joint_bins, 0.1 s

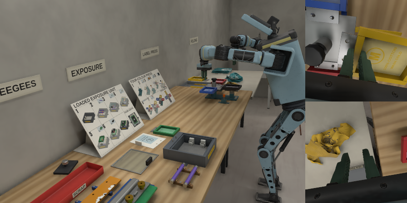R joints 118 61 -81 124 -78 101 -112, 384 -271 224, 0 -1 -100, 5 100 -1, 26. L joints 120 17 -102 75 -78 85 138, 559 83 157, -1 1 -100, 99 -15 -1, 11. Torso joints 460. Base. Camera 12 1979 609, 46 -83 -31, -88 -46 -6

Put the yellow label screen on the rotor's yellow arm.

128 128 128 128 128 128 128 61 125 127 127 127 126 124 134 0 128 128 128 128
